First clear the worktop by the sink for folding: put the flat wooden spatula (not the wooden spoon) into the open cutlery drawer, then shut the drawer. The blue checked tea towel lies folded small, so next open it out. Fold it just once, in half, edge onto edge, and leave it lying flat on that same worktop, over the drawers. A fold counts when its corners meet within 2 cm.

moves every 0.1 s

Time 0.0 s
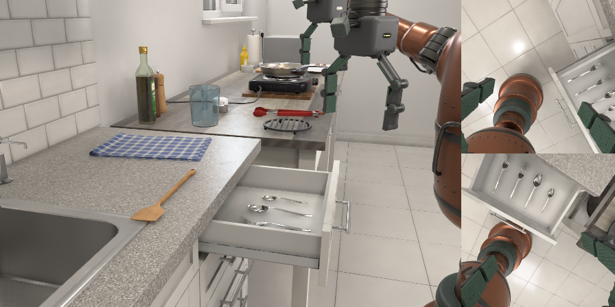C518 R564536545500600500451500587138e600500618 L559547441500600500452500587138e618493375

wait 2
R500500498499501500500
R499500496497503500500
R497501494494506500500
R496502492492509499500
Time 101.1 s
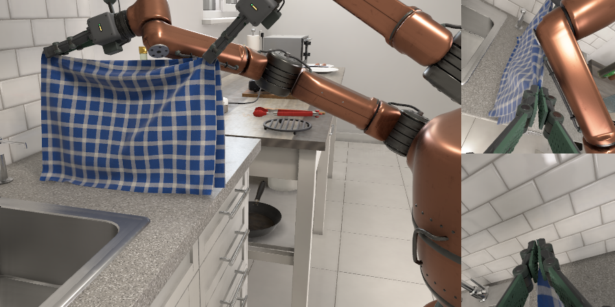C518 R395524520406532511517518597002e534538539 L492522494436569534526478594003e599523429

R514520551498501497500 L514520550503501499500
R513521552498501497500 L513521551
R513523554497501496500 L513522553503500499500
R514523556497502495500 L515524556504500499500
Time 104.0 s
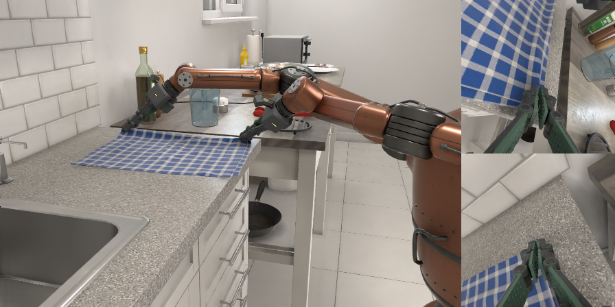C518 R415591605424565498526534591002e553554587 L513592577442561554523449583003e595558463

R493452471505500507500e508490503 L491456467495499504500
R493448467506501508500e505489501 L491451463495499504500
R492449466505501508500 L491452463494500504500
R491452465505500508500 L490453463494500503500
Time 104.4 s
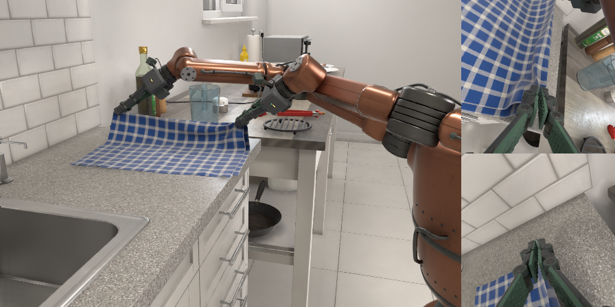C518 R412574594418558502524530592002e555551588 L509576565438561550525455586003e594549455

R490453462505500508500 L489452461494499504500e502471478
R489452459505500508500 L489451459494499504500e504470478
R489451457505500508500 L490450458494499504500
R489452457505500508500 L489451458494499504500
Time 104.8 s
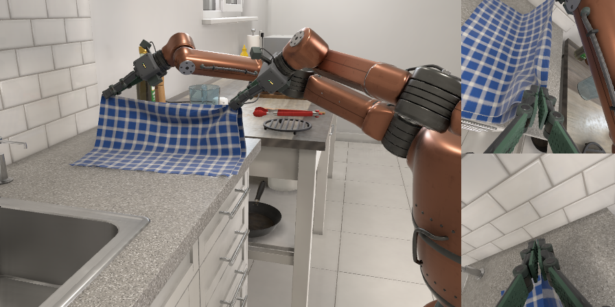C518 R408558580414550506521526594002e552549584 L505559551435561545526463589003e594539447

R489454457505500507500 L489453458494499504500
R488455456505501507500e485489475 L488454457494499504500
R488457454505501507500 L488454455494499504500
R488457453505501508500 L488456453494499504500
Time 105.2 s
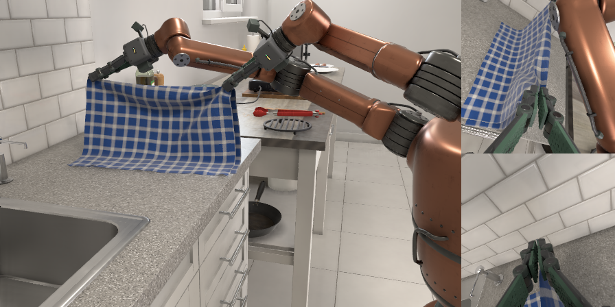C518 R403543565410543509520522595002e547545576 L501543536432561540527470592003e596531441

R489457453505500507500 L488457453494499504500
R488458453505500507500 L488458453495499504500e507481483
R488461452505500507500 L487459453495499504500
R488464451504500507500 L488462452495499504500
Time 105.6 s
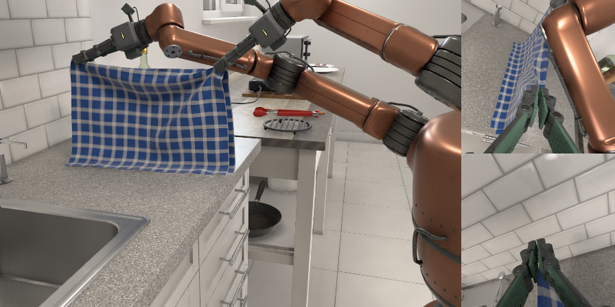C518 R399529549407535511518518597002e541542564 L496529520428560536528478593003e598525435

R488469451504500506500 L487468451495500503500
R487474451503501505500 L487473450496500503500
R487478450503501505500 L486477449497499502500
R487479451503500504500 L487479450497499502500
